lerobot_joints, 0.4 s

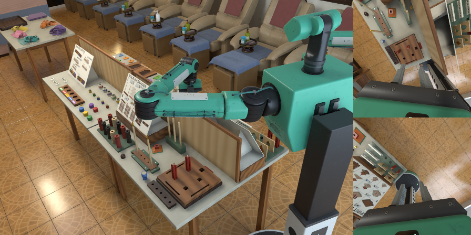R joints 118 74 -116 125 -83 86 -113, 449 -366 1317, 0 1 -100, -31 -95 -1, 38. L joints 106 74 -102 124 95 -90 33, 452 356 1319, -1 0 -100, -29 -96 0, 38. Torso joints 935. Base. Camera -815 820 2166, 79 -24 -57, -33 -94 -7
{"right_j1.pos": 117.7, "right_j2.pos": 74.0, "right_j3.pos": -115.7, "right_j4.pos": 124.9, "right_j5.pos": -83.4, "right_j6.pos": 86.4, "right_j7.pos": -113.1, "right_grip.pos": 34, "left_j1.pos": 105.6, "left_j2.pos": 74.0, "left_j3.pos": -102.1, "left_j4.pos": 124.3, "left_j5.pos": 95.4, "left_j6.pos": -90.3, "left_j7.pos": 32.8, "left_grip.pos": 34, "t1.pos": 934.9, "forward.pos": 0.0, "left.pos": 0.0, "turn_left.pos": 0.0}

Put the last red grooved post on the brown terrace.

{"right_j1.pos": 117.7, "right_j2.pos": 73.4, "right_j3.pos": -115.7, "right_j4.pos": 125.0, "right_j5.pos": -83.3, "right_j6.pos": 86.4, "right_j7.pos": -112.6, "right_grip.pos": 34, "left_j1.pos": 105.5, "left_j2.pos": 74.4, "left_j3.pos": -102.1, "left_j4.pos": 124.1, "left_j5.pos": 95.3, "left_j6.pos": -90.2, "left_j7.pos": 32.3, "left_grip.pos": 34, "t1.pos": 934.9, "forward.pos": 1.1, "left.pos": -24.5, "turn_left.pos": -5.2}
